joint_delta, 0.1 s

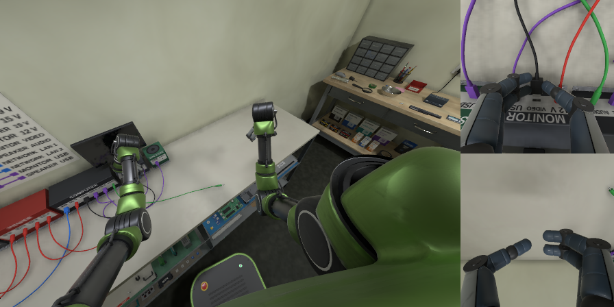R joints 16 24 118 -21 -103 -135, 584 -380 1045, 27 12 -96, -39 92 0, 16, tips 0 -17 130, 12 16 130, -12 16 130. L joints -4 40 66 -40 -108 -86, 692 248 904, 6 -1 -100, -20 98 -3, 15, tips 0 16 145, 12 -17 146, -12 -16 146. Torso joints 600. Base. Head -24 50. Camera 106 -32 1601, 58 -26 -77, -41 -91 0

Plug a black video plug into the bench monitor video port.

R500500500500500500499t500500500i500501500m500500500 L501503490500506501486t500494498i500507498m500507498 B500500500
